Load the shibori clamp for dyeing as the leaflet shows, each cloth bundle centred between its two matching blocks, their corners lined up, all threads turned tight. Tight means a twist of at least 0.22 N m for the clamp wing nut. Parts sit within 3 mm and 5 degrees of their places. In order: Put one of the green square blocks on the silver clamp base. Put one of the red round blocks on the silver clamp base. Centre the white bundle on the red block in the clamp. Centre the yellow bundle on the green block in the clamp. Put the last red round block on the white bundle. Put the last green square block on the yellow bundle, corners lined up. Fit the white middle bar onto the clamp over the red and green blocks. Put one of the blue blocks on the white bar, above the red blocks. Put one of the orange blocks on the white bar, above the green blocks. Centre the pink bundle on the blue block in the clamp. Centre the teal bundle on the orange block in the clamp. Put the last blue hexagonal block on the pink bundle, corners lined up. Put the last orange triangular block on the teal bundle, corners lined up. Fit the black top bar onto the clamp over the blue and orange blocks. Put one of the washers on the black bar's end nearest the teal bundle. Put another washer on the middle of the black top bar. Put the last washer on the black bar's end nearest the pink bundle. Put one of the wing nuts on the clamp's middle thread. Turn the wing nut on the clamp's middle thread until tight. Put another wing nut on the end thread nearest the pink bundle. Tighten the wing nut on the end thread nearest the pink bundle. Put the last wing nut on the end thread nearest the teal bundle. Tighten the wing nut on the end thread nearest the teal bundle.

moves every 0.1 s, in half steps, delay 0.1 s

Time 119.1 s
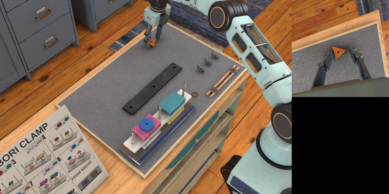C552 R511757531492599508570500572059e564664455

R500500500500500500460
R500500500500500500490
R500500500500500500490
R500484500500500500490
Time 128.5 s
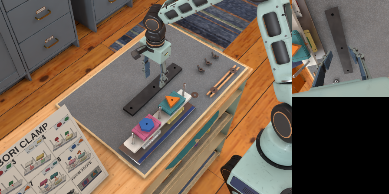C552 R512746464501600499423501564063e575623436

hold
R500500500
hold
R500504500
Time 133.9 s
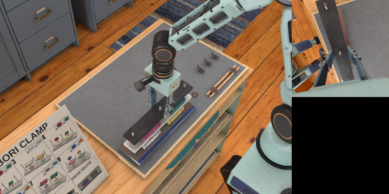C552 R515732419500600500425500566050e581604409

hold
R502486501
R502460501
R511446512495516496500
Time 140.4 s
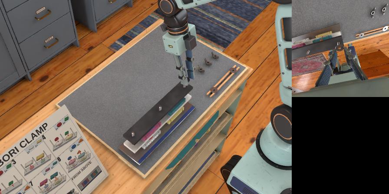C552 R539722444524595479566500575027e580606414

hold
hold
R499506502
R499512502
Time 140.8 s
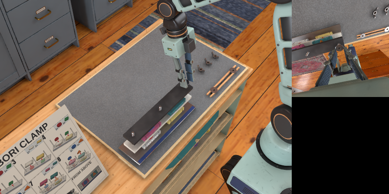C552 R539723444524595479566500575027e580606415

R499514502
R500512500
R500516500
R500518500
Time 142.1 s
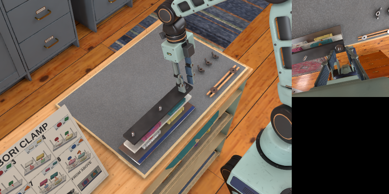C552 R539728444524595479566500575039e578608417

R500458500
R514448508501482504500
R538464521504454509500
R554488530504434509500e541478474
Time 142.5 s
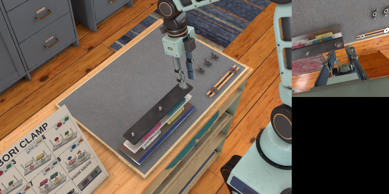C552 R540721445524595481562500579039e581605413

R559512534502424507500
R558528536503422503500
R561536534504420501500
R561542534505420497500
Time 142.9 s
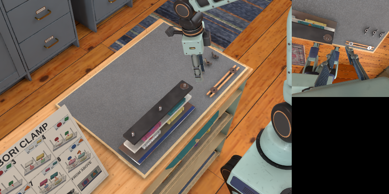C552 R552723452524597496512501599039e588602409

R560552536504422493500
R555566533505430491500
R549582527505440491500
R532584518502458494500
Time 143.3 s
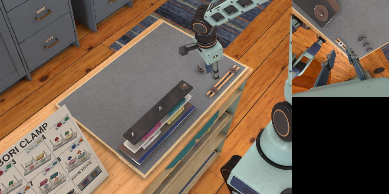C552 R565734459525596513456500590039e591602410

R512574508501480496500
R504552501502494499500
hold
R500504500
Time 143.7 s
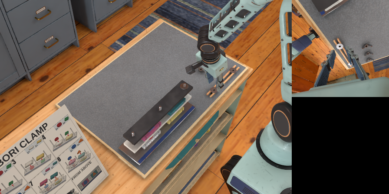C552 R569750461525595518439501579039e586607420

hold
hold
R500514500500500500497
R500528500
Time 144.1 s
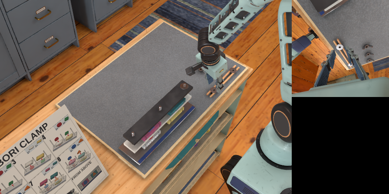C552 R569750462525595519439500579039e586608420

R498534499
R498530499e491518524
R500518500e497512516
Re501504504
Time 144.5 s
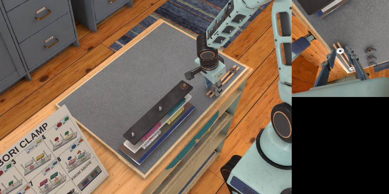C552 R569757461525595519439500579039e583611425

hold
R500500500
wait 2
R500500500500500500488
hold
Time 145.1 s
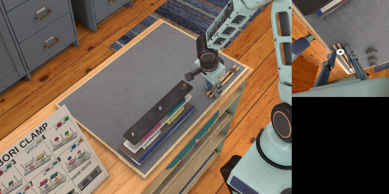C552 R569757461525595519439500579036e583612425

hold
hold
hold
R499500502500500500494
R499486502
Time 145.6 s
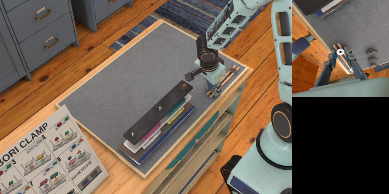C552 R569757461525595519439500579028e583612425

R499458502
R498426499
R501404498
R497394495498504499500
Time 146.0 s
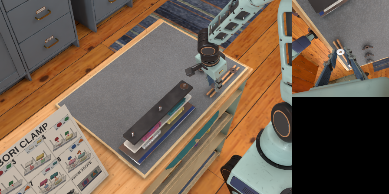C552 R569749462525595519439500579028e587607419

R488392490498508501500
R469400478498518501500
R450416463497528503500
R432436449497538503500
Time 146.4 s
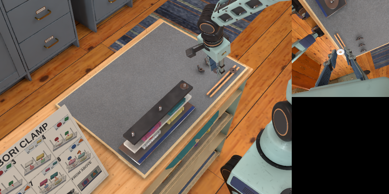C552 R566726459524595517445499583028e594599402

R420458439497546503500
R413474435495550503500
R411482433496552501500
R410482430498554501500
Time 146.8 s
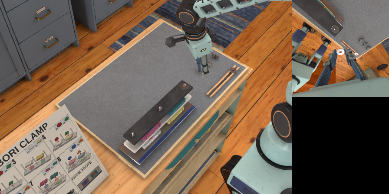C552 R550715447526596508473499596028e591598399

R409484432498552499500
R411486433496552499500
R409492432497552497500
R415510436499548498500
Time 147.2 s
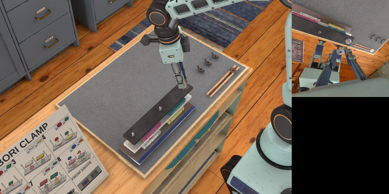C552 R530711433528596496513500599028e581602404

R426540445499542496500e441534537
R450560463499530498500
R476564483498514499500
R493550496499504502500
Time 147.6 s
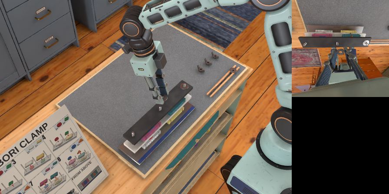C552 R515718421529595487542499591028e569609411

R500524500
hold
hold
hold
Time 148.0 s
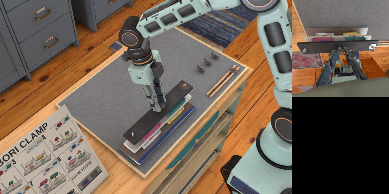C552 R514725420528595486544500590028e566611413

R499506502
R499510502
R500512500
R500510500
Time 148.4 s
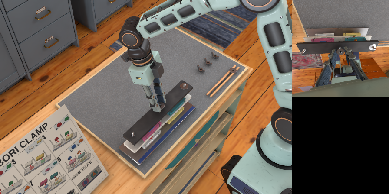C552 R514726420528595486544500590028e566611413

R500510500
R500512500
R500508500
hold
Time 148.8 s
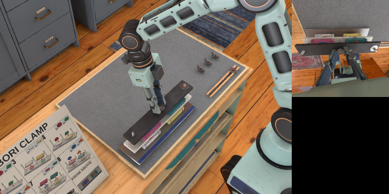C552 R514728420528595487544500590028e565612414

hold
R500500500500500500510
hold
hold
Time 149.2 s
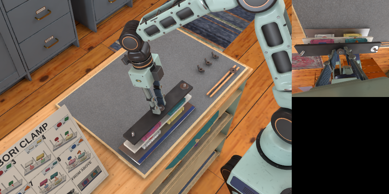C552 R514728420528595487544500590030e565612414

hold
R500496500
R500472500
R505444504
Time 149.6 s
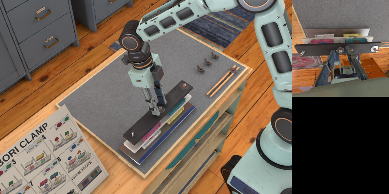C552 R514728420528595487544500590038e565612414

R522428519499492502500
R541432537499482502500
R563464556501474502500
R577504566501470502500
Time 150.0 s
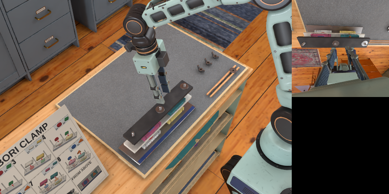C552 R518715424528595488538500593038e573606409

R581528572499468502500
R581538572499466502500
R580540569501466502500
R582540570502468501500
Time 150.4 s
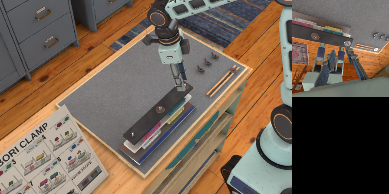C552 R535719439527596494515501599038e582603409

R581538572502468501500e531500515
R579538571502466501500e530502517
R580540569502466501500e528504519
R580540569502468499500e525506522
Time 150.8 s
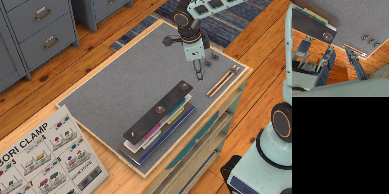C552 R553727454526596501490501600038e588603412

R582538570502468499500e524508524
R580538569504468499500e524508526
R580538569505466497500e525512530
R579540571503466497500
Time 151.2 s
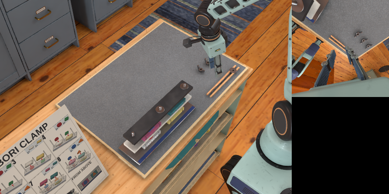C552 R570736469525596509467500594038e594605417

R577540570503468497500
R576542568504470495500
R556542550503478497500
R535540531502486499500
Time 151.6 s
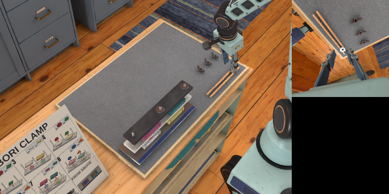C552 R587745483525596515445501583038e599609426

R516524515502492499500
hold
R498500499
hold
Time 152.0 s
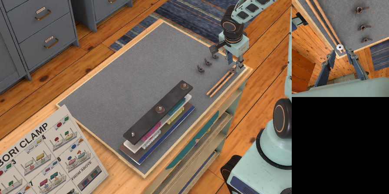C552 R592750488524595518439501579038e601612430

R500502500
R500514500
R500528500
R498534501
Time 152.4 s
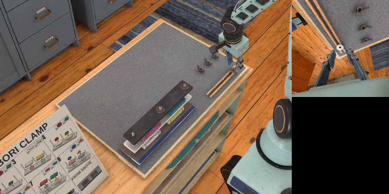C552 R592752488525595518439501579038e600613431

R499530502
R500518500
hold
R500500500500500500497
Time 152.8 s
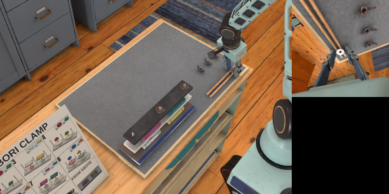C552 R592758488525595518439501579038e598616435

hold
hold
hold
hold
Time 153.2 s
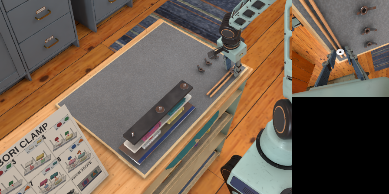C552 R592758488525595518439501579035e598616435

R500500500500500500488
hold
R500500500
hold
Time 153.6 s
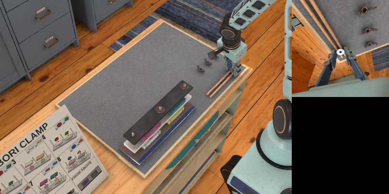C552 R592758487525595518439501579029e598616435

R499486502
R499458502502500501494
R498426499
R499404498
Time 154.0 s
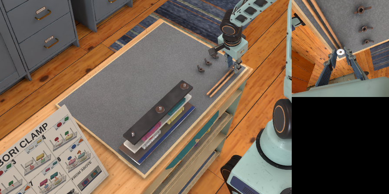C552 R592751488524595519439500579028e599614432

R492396491498504499500
R479398479498506499500
R461412462498510499500
R443434446498514501500
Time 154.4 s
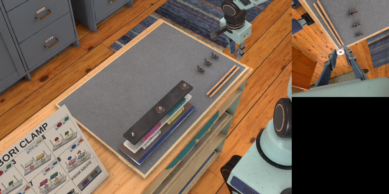C552 R589730485525595519441499581028e602604417

R428458433498518501500
R421478427498520501500
R418490422498520501500
R417494422498520501500e482498491
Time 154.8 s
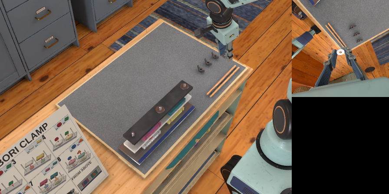C552 R573721471526595515453499588028e598600406

R418494424498520501500
R420494425497520503500
R418494424497520503500
R418494424498520501500
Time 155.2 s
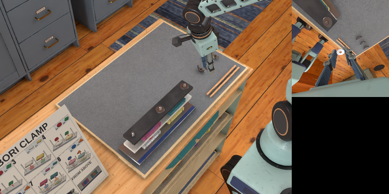C552 R556720454527596511466499594028e593599404

R416494424498520501500
R420494425498518501500
R418494422498520499500
R418494424498520499500
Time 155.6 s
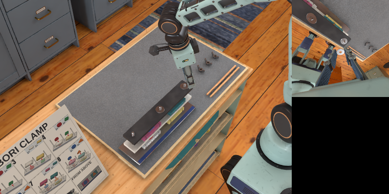C552 R538718437528596506480500598028e586601404

R420494425498520499500
R418494424498520501500
R418494424500520500500e450522513
R422494425500520500500e449526512
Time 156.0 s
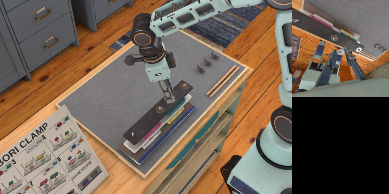C552 R520717421529596501495500600028e576604407

R420494425498518499500
R418494424498518499500
R419502427500520500500
R422516425500520500500
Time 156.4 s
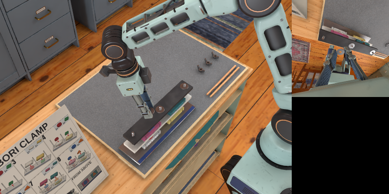C552 R502715405530595497510500600028e563611408

R440534443498514499500
R466548467498508499500
R488542490499504502500
R498520499
